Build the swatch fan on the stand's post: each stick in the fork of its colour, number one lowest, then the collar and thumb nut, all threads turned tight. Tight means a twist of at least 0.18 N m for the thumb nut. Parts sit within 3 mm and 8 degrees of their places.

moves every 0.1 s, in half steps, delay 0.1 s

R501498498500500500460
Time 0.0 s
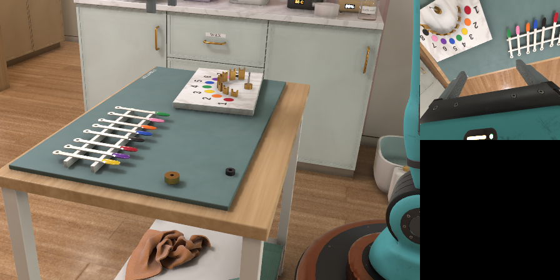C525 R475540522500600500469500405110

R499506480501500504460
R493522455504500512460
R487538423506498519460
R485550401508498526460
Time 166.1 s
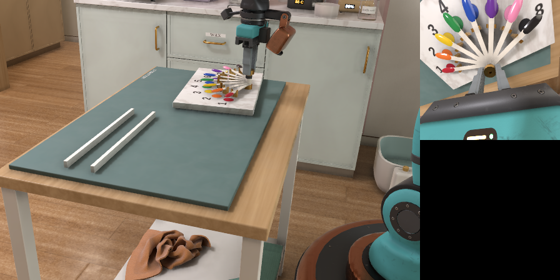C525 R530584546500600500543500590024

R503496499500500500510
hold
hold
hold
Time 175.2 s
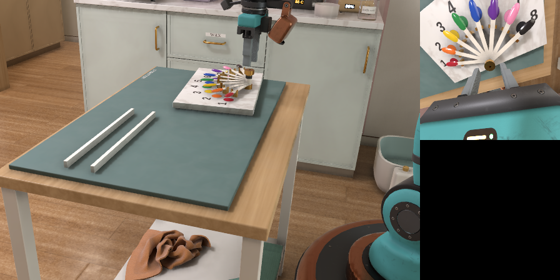C525 R530572546500600500539500592044

R501386498
R501402498
R503430499
R503460499
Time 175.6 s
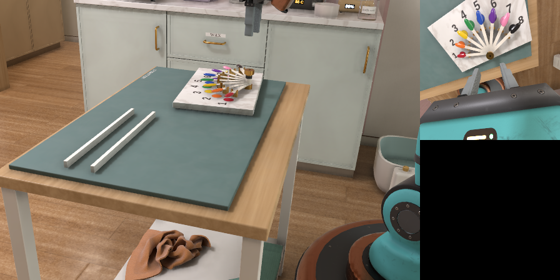C525 R530554546499600500539500592044

hold
R501496498
hold
hold
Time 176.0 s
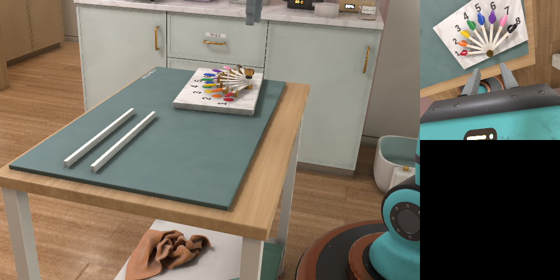C525 R530551546499600500539500592044

hold
hold
hold
hold
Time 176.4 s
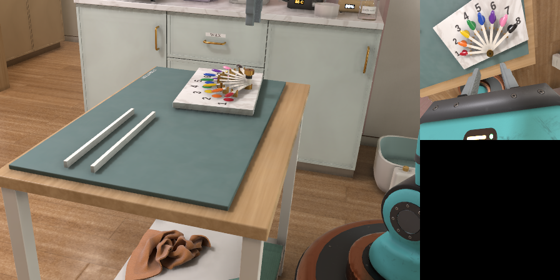C525 R530551546500600500539500592044

hold
hold
hold
hold
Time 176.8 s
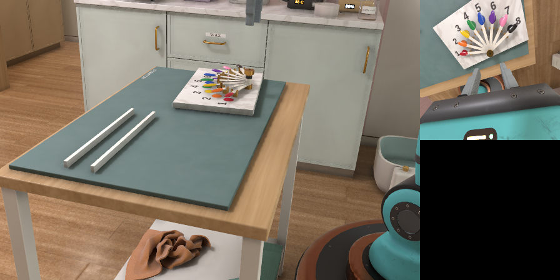C525 R530551546500600500539500592044

done
